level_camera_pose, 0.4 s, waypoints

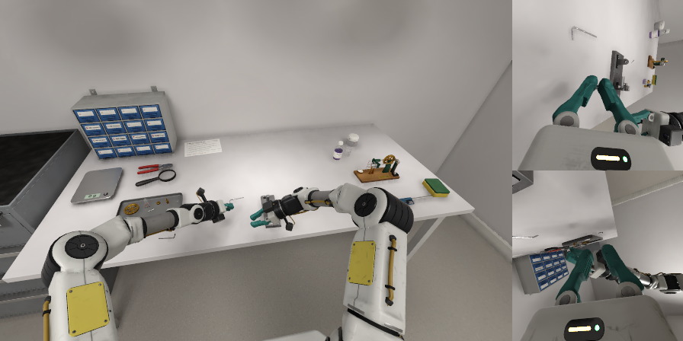R -5 659 510, -84 53 -6, 6 -1 -100, 14. L -106 671 584, 52 57 64, 76 -65 -5, 2. Camera 1493, 0 64 77, 100 0 0
R499665378416553494506499400014 L473668396552557564576435495002

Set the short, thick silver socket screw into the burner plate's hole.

L472666388568537564551414496000
